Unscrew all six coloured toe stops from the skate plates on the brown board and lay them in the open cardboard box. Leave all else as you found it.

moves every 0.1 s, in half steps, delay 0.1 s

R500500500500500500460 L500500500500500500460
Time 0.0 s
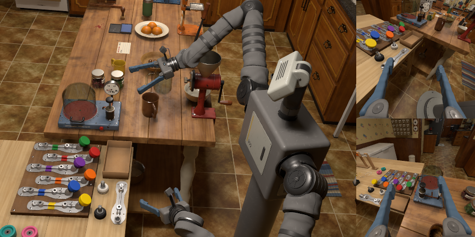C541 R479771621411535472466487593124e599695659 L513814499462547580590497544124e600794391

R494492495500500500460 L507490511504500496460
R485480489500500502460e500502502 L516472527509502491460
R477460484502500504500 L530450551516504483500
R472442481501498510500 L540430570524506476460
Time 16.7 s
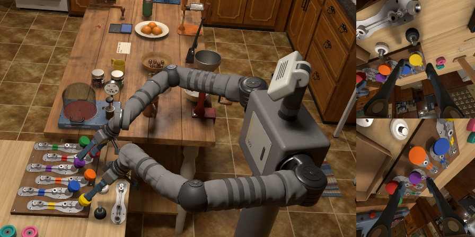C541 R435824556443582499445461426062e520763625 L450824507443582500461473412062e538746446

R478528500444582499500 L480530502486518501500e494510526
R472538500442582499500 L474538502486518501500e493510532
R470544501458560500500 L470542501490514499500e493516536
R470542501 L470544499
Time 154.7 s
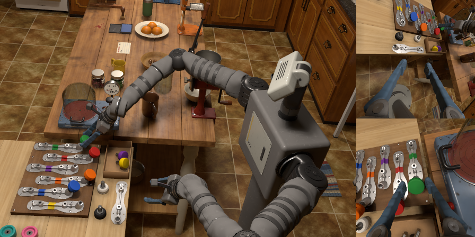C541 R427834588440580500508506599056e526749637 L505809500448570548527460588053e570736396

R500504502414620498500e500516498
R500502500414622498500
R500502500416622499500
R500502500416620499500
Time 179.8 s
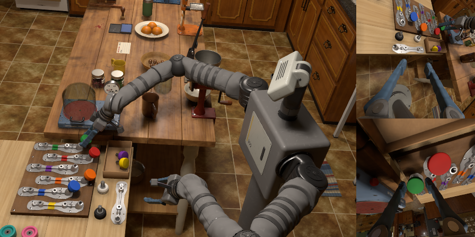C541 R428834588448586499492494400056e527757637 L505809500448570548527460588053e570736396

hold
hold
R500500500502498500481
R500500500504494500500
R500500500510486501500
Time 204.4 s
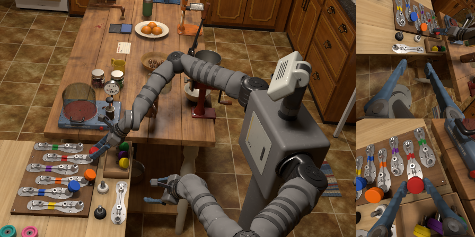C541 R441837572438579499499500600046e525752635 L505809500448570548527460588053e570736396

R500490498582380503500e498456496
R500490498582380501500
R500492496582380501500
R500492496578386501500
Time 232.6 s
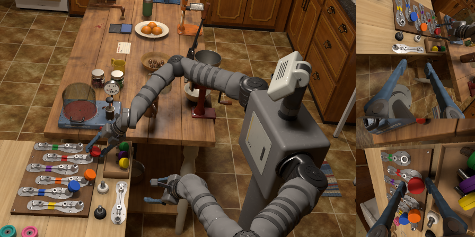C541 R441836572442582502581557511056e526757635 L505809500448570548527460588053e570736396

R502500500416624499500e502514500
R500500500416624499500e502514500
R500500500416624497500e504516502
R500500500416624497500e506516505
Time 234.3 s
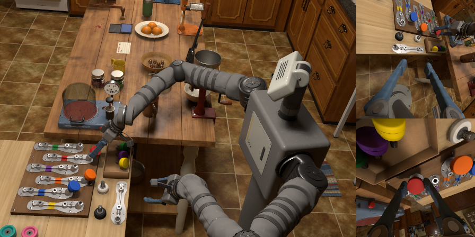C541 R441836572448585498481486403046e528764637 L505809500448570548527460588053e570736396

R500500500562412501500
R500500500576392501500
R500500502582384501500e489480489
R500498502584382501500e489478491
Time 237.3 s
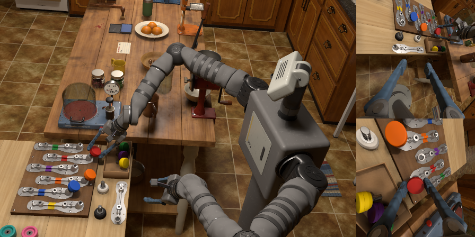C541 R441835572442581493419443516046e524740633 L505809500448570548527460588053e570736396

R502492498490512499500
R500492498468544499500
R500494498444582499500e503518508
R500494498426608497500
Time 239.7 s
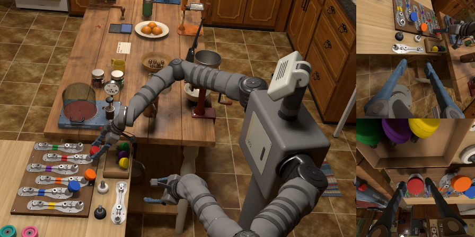C541 R441835572447585500504502400056e526762636 L505809500448570548527460588053e570736396

R500500500468544499500
hold
hold
hold
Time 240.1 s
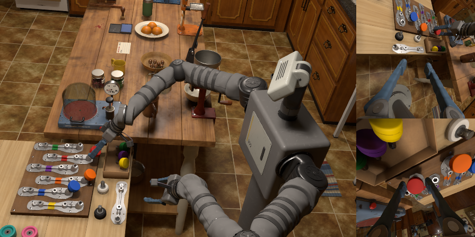C541 R441835572448585497476482404056e528763637 L505809500448570548527460588053e570736396

hold
R500500500502498500481
R500500500504494498500
R500500500510486499500
R500500500520472500500
R500500500540442502500
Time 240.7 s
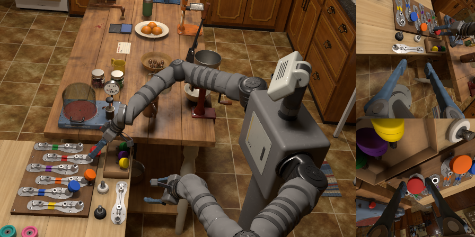C541 R441835572448585498479485403047e527763637 L505809500448570548527460588053e570736396

R500500500560412501500
R500500500576392501500e489480489
R500500502582384501500e489478489
R500500502584382501500e491478491
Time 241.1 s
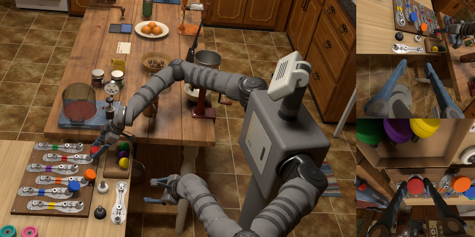C541 R441835572448585501522514403046e526762635 L505809500448570548527460588053e570736396

R500498502584380501500e493482493
R500498502584380501500e496482496
R498498502584380501500e498482500
R498496502584380501500e500480502
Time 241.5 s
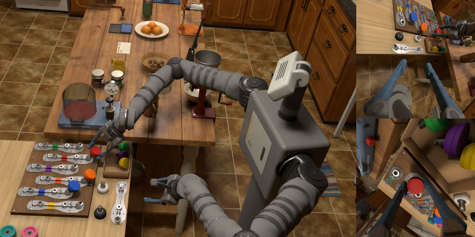C541 R441835572445583505574551456046e525758634 L505809500448570548527460588053e570736396

R498496502584380501500e502480504
R498496502584380501500e501478506
R498494502584380501500e503476508
R498494502582380501500e503474508
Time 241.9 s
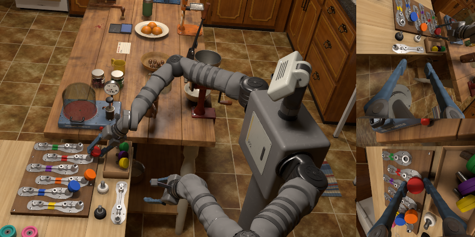C541 R441835572441580505575553539046e524755634 L505809500448570548527460588053e570736396

R498492502582382501500
R498492500582380501500
R498492500584380501500
R500492500584380501500
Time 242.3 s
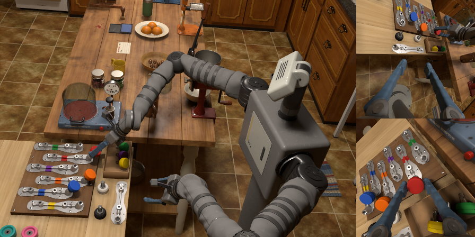C541 R441835572438579501525518595046e525751635 L505809500448570548527460588053e570736396

R500492498582380501500e500460500
R500492498582380501500e498454496
R500492498582380501500
R500492498584380501500
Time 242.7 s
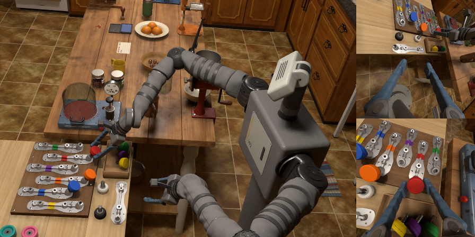C541 R441835572439579496458471586046e525745635 L505809500448570548527460588053e570736396

R502492498578386501500
R502492498556418501500
R502492498530454501500
hold
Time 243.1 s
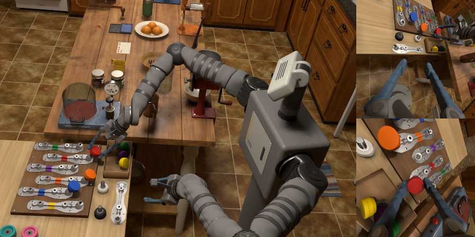C541 R441835572442581494420445525046e524739633 L505809500448570548527460588053e570736396

hold
hold
hold
R502492496496502500510
R502492496490512499500
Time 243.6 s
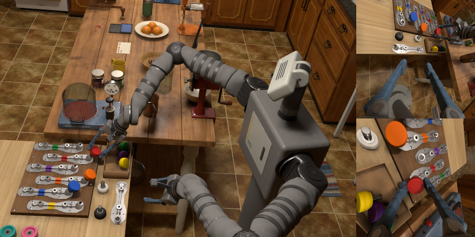C541 R441835572442581493419444516046e524738632 L505809500448570548527460588053e570736396

R500492496468546499500
R500494498444582499500e508542521
R502502504426610495500e508554521
R499508506418620497500e507552515
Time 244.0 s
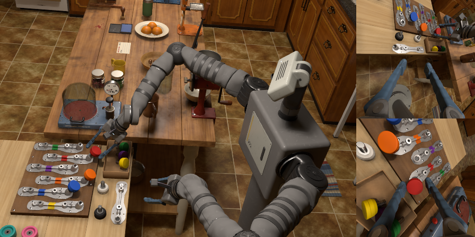C541 R441834571441580494425448541056e524740633 L505809500448570548527460588053e570736396

R500504504416624497500
R500502500416624497500
R500502502414622496500
R500502502414622496500
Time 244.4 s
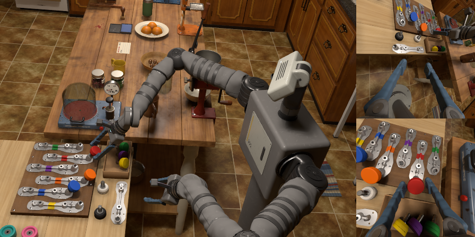C541 R441834572440580498476484596056e525748635 L505809500448570548527460588053e570736396

R500504502414622496500
R498502502414622498500
R500502500414622498500e500522498
R500502500414622498500
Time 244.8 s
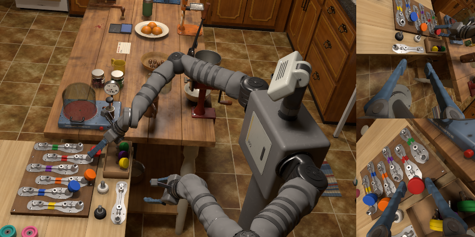C541 R441835572441581500545532583056e526754636 L505809500448570548527460588053e570736396

R500502500416624499500
R500502500416624499500
R500500500416624499500
R500500500416624499500e502518500
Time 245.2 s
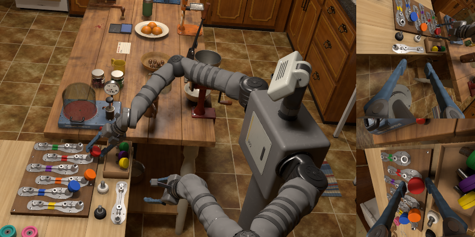C541 R441835572442582502581557511056e526757636 L505809500448570548527460588053e570736396

R502500500416624499500e502514500
R502500500416624499500e502514500
R502502500416624497500e504516502
R500500500414624496500e506516505
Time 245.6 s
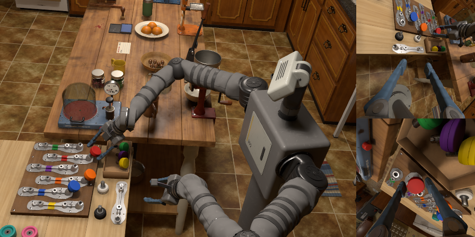C541 R441835572445583502559541431056e526760636 L505809500448570548527460588053e570736396

R500502500414622494500
R500500500418616495500
R500500500442582497500
R500500498470544499500
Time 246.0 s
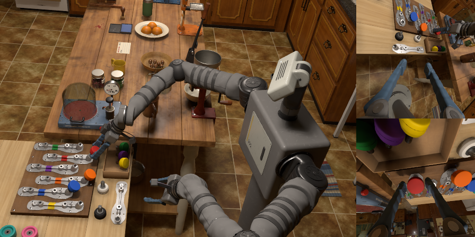C541 R441835572448585499495496400056e527763637 L505809500448570548527460588053e570736396

R500500498
hold
hold
hold
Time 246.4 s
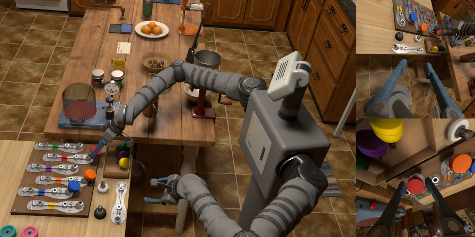C541 R441835572448585498476483404056e528764637 L505809500448570548527460588053e570736396

R500500500500498500481
R500500500502494500500
R500500500510486499500
R500500500520472500500
R500500500540442502500
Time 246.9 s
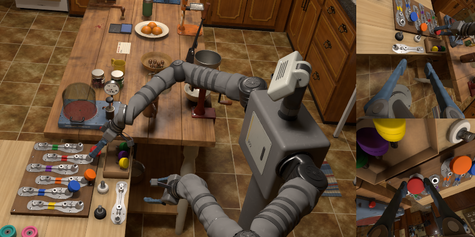C541 R441835572448585498481486403047e528764637 L505809500448570548527460588053e570736396

R500500500562412501500
R500500502576392501500e487480489
R500500502582384501500e489478489
R498498502584382501500e491478491
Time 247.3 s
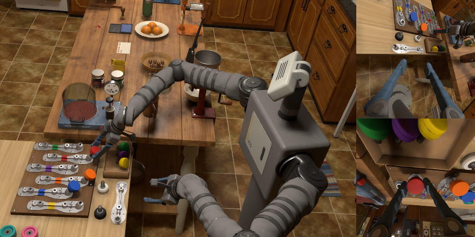C541 R441835572448585502530520407046e527763636 L505809500448570548527460588053e570736396

R498498502584380501500e493482493
R498498502584380501500e494482495
R498498502584380501500
R498496502584380501500
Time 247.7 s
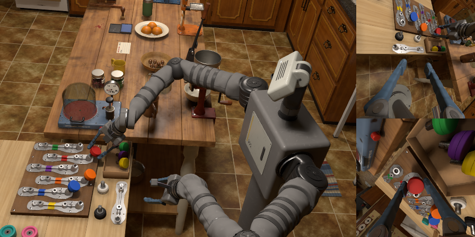C541 R441835572445583505577554466046e525759634 L505809500448570548527460588053e570736396

R498496502584380501500
R498496502584380501500
R498494502584380501500e503474508
R498494500584380501500e503470508
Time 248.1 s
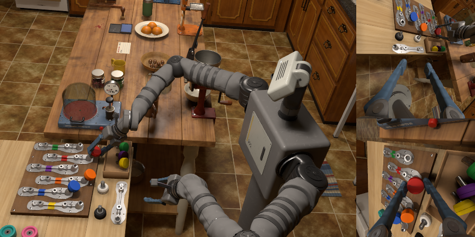C541 R441835572440580505571550549046e525757634 L505809500448570548527460588053e570736396

R498494500582380501500e503468508
R500492500582380501500
R500492500582380501500
R500492500584380503500
